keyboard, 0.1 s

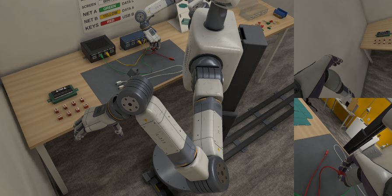R 85 992 1306, 0 100 0, 80 0 -60, 10, tips 14 33 125, 24 58 125, 7 58 125, -10 42 56, -22 42 51. L -112 619 406, 0 100 0, 99 0 -10, 96, tips 15 12 123, 21 -106 124, 4 -106 125, -13 -107 122, -28 -104 102. Base. Camera 1097, 3 75 66, 100 -4 0

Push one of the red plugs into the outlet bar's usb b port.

R> a11 w3 e7 x10
